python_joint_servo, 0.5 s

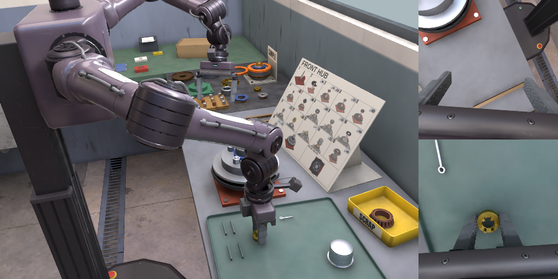R joints 91 62 -122 98 -59 -4 -54, 423 -349 18, 0 0 -100, -4 -100 0, 33. L joints 111 44 -118 105 -64 29 30, 434 143 189, -18 -30 -94, -84 54 0, 110. Torso joints 818. Base. Camera 199 -1010 705, 15 85 -50, 98 -21 -7
right.servo_j([1.585, 1.090, -2.137, 1.707, -1.023, -0.062, -0.937])
right.gripper.move(0.033)
left.servo_j([1.933, 0.768, -2.056, 1.827, -1.110, 0.507, 0.519])
left.gripper.move(0.110)
torso.move(0.818)
base.move(0.000, 0.000, 0.000)

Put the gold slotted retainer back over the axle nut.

right.servo_j([1.624, 1.116, -2.119, 1.742, -1.076, -0.057, -0.930])
right.gripper.move(0.027)
left.servo_j([1.933, 0.768, -2.056, 1.828, -1.110, 0.507, 0.520])
